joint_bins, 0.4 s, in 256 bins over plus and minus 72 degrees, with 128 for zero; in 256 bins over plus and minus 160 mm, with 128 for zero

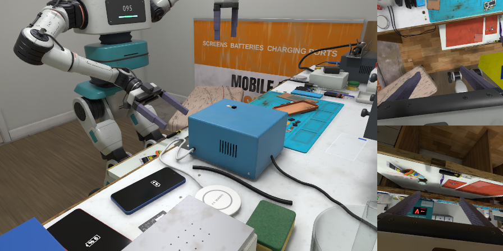R joints 73 46 -118 120 -13 -67 109, 532 -154 86, 88 13 -46, -15 99 0, 128. L joints -38 130 47 99 120 -86 36, 445 307 309, 0 0 -100, 0 -100 0, 128. Torso joints 298. Camera 1118 -774 449, -58 69 -42, 77 63 -3

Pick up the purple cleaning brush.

124 126 128 123 121 129 131 175 128 128 128 128 128 128 128 255 128
